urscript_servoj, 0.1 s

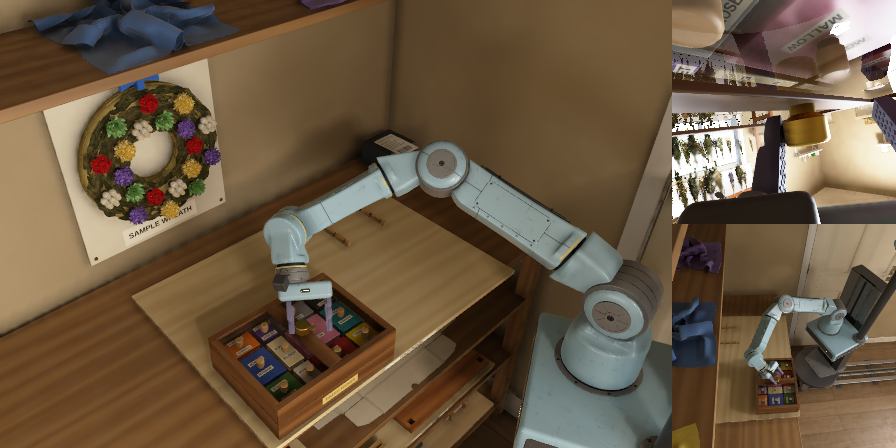R joints 17 66 50 71 -23 79 55, 632 193 115, -33 63 -70, -89 -45 1, 61. Torso joints 531. Camera 243 956 1015, 29 -74 -60, -93 -37 0
servoj([0.2967, 1.1504, 0.8720, 1.2413, -0.4007, 1.3784, 0.9669])
rq_move(37)
set_torso([0.531])

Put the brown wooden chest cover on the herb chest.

rq_move(0)
